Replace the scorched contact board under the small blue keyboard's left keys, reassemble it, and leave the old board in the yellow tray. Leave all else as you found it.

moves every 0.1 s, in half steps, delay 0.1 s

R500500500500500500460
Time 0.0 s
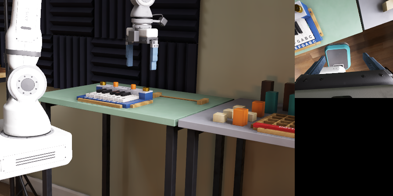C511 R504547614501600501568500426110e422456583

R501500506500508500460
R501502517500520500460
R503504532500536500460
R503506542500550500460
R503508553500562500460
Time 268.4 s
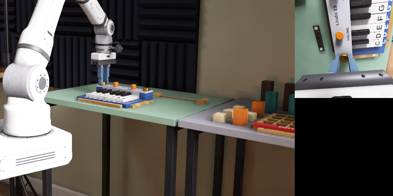C511 R461576704499600500435499424023e434470629

R501500502501620497500
R501500502499612498510
R501500502499572498508
hold
R500500500502504499500
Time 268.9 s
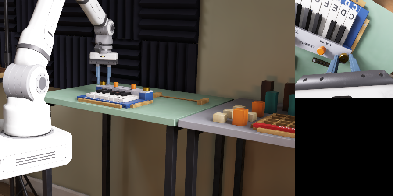C511 R461576704499600500401499510034e434470629

R500500500502492499500
R502500499500450500500
R499500498498404501500
R499500498500384500500
R500498500501380502500
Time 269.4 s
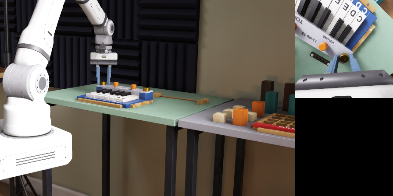C511 R461576704500600500403500476031e434470629

R500498500501380502500
R500500500500380500500
R500500500500378500500
R500500500498378501500
R500500500498380501500
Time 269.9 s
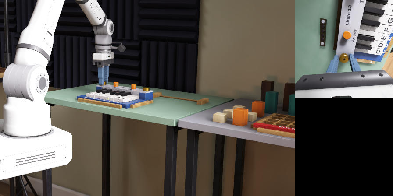C511 R461576704500600500479500402031e434470628

R500500500501380502500
R500498500501380502500
R502500499500380500500
R500500500500378500500
R500500500500378500500
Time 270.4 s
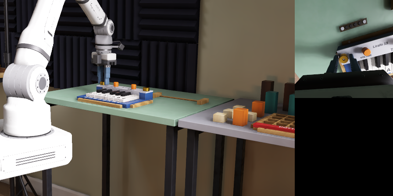C511 R461576704500600500579500438031e434470629

R500498500500380500500
R499500498500380500500
R499500498498380501500
R500500500498378501500
R501500502501378502500
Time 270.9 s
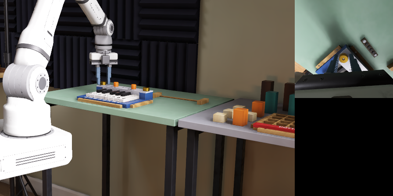C511 R461576704500600500590500544031e434470628

R500498500501380502500
R499498498500380500500
R498500501500380500500
R500500500500380500500
R500500500501378502500
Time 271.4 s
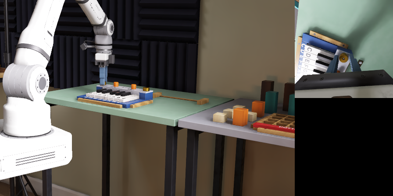C511 R461576704500600500499500600031e434470628

R500500500501378502500
R500500500500388500500
R500500500500430500500
R499498498500474500500
hold
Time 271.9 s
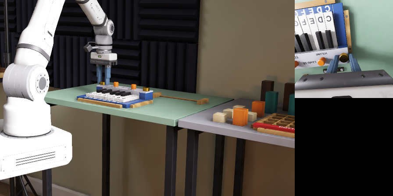C511 R461576704500600500417500556031e434470629

R500500500
R500500500500508500488
R500500500500548500500
R500500500500592500500
R500500500500612500500
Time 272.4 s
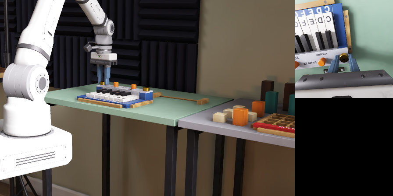C511 R461576704500600500425500566024e434470628

R500500500499616498500
R500500500499618498500
R500500500500618500500
R501500502500616500500
R501500502499616498500
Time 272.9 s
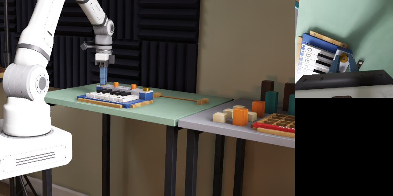C511 R461576704500600500521500598023e434470628

R501500502499618498500
R501500502499618498500
R501500502501618497500
R501500502501616497500
R501500502502616499500
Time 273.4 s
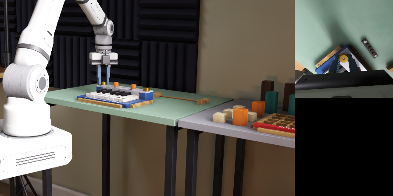C511 R461576704500600500596500527023e434470628

R501500502502618499500
R501500502499618498500
R503500503499614498500
R503500501501594497500
R503500501501574497500
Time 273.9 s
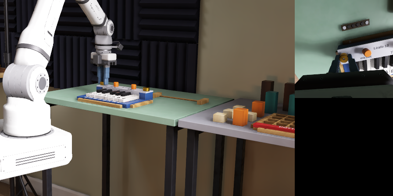C511 R461576704500600500569500428023e434470629

R503500501499566498500
R503500501499564498500
R503500501499564498500
R503500501499564498500
R503500501499564498500
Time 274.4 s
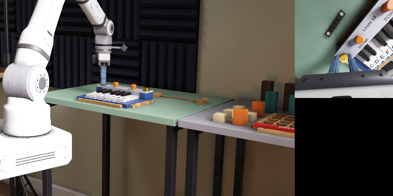C511 R461576704500600500512500401023e434470629

R503500501499560498500
R500500500500486500500
hold
hold
hold
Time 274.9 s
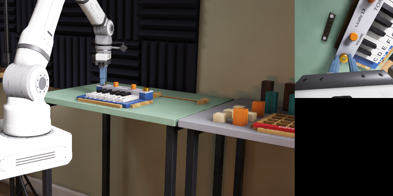C511 R461576704500600500494500400024e434470629

hold
R500500500500526500500
R500500500500554500500
R500500500500566500500
R500500500500568500500
R500500500497568499500
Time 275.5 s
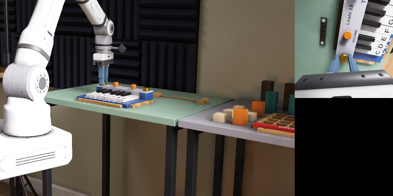C511 R461576704499600500465500406025e434470629

R500500500497564499510
R500500500500540500508
hold
hold
R500498500
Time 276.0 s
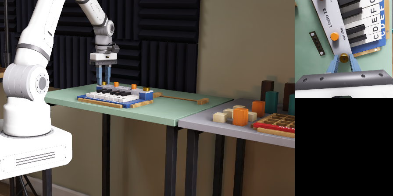C511 R461576704499600500429500429034e434470629

R500492500
R500486500
R500476500
R503470501500500500491
R518472507500496500500
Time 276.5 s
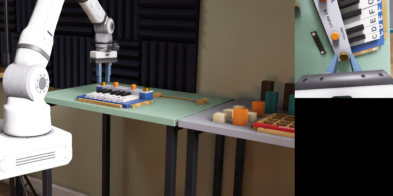C511 R461573704499600500429500429034e433469627

R539482516500490500500
R559502525498484501500
R567516530500480500500
R567528530500480500500
R563534525500484500500
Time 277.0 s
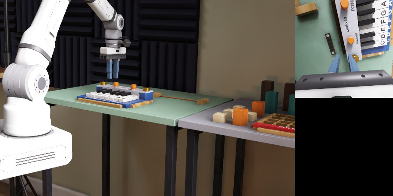C511 R472571709499600500437499422025e439473632

R547536519500488500500
R529530512502492499500
R513514505
hold
R500500500
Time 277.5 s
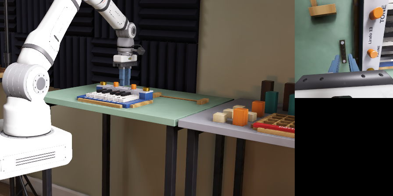C511 R483578713499600500445499416025e446479638

hold
R500502500
R500510500
R498520501499498498500
R498528501
R500532500
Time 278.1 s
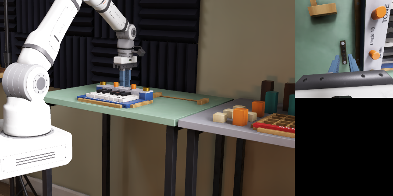C511 R483581713500600500446500416025e446480639

R502528499
R500520500
R498512501
hold
hold
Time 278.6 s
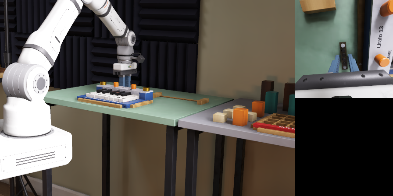C511 R483587714500600500446500416025e447482641

R500500500500500500487
hold
hold
hold
hold
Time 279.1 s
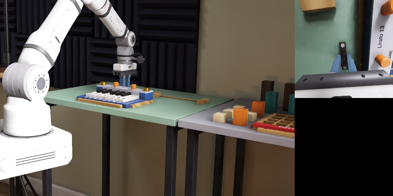C511 R483587714500600500446500416017e447482642

hold
R499494498
R499486498
R502476499
R502468499
R502454490
R504440479
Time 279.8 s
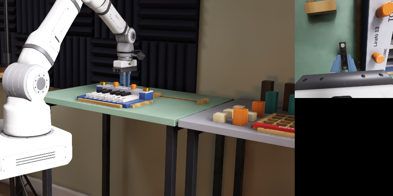C511 R483583713500600500446500416017e446481640

R509434459
R513434440500498500500
R517438428
R516444421498498501500
R517454419498496501500
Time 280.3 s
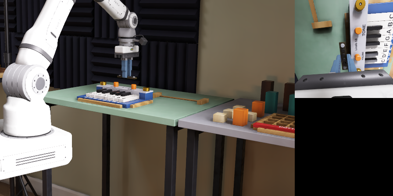C511 R486566701500600500447501415017e443471627

R518458416
R519460413500498500500
R519464411498498501500
R520470409498496501500
R520474411
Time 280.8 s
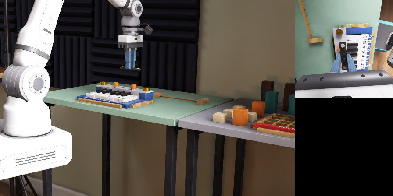C511 R491555678500600500449500414017e438462609

R519480411500498500500
R518488416500498500500
R514498431
R510504452497498499500
R507504475
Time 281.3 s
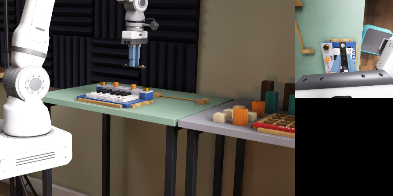C511 R496551656500600501451500413017e433458596

R503502492
hold
hold
B500500499
B498500493
B495500481
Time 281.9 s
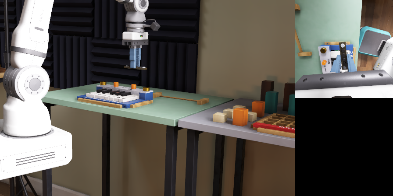C511 R497551653500600499452500412017e432458595

B492500465
B488500449
R501500497 B485500432
B483500418
R501500497 B481500406
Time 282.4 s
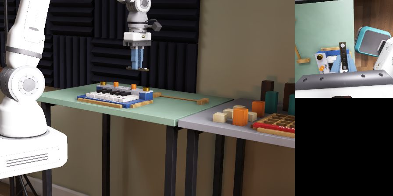C511 R500551641500600499444499417017e430458590

B480500395
B480499389
R502500499 B480499385
B481499384
B483498387
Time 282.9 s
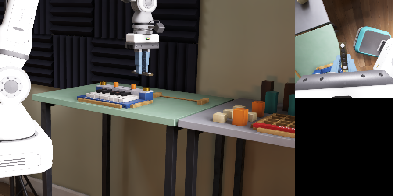C511 R505552612500600499426499432017e425458578

B484498393
B486499404
B490496421
B493497439
R498498505500500500500 B496497457
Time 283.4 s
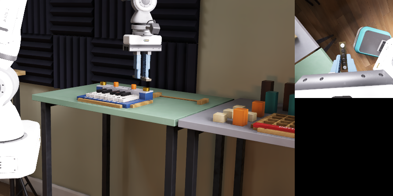C511 R506552582500600500413500451017e420458568

R501500502 B500496470
B500497473
B500496467
B499496458
B499496446
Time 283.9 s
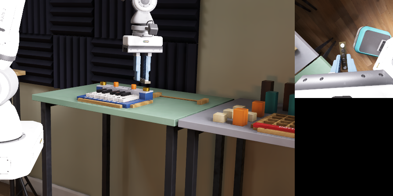C511 R506551572500600500409500459017e420458565

B499495434
B499495423
B498495413
R497498499 B499493405
B499492397
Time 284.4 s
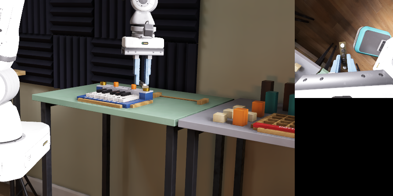C511 R506551552500600500403500475017e421458559

B497493392
B498490389
B498488388
R501502497 B496489387
B496486390
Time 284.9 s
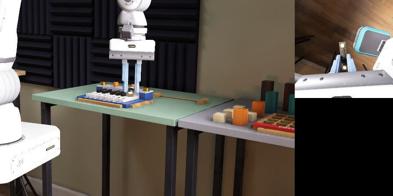C511 R500552518499600500400499504017e420458550

B498484398
B495485401
B497481410
B497480419
B497480424
